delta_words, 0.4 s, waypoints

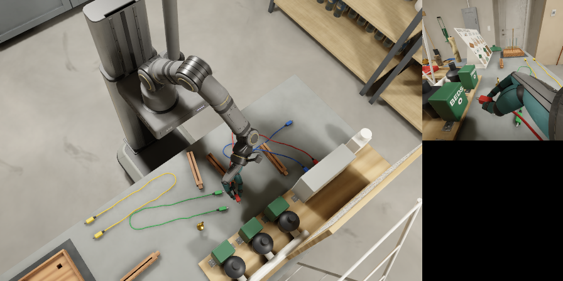R 137 1247 386, 31 64 -70, -91 0 -41, 3, tips 13 27 104, 13 48 105, 5 37 55. Base. Camera 1350, 4 90 43, 100 -4 0

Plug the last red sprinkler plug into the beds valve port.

R left 7 down 31 near 36 ccw 11 close 3t501514496i502487495m500501498 B500499500
